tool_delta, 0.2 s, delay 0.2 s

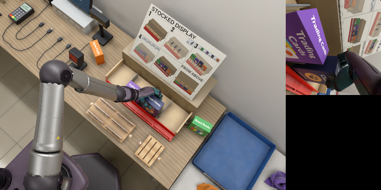R 130 1141 388, 58 71 -39, 63 -8 78, 49, tips 15 13 125, 21 76 126, 4 78 125, -13 79 121, -28 73 109. Base. Camera 1322, 6 94 35, 100 -7 0

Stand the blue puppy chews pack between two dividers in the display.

R503500501500500500485t499518497i499490498m500493499r500499500l500500500 B500500500
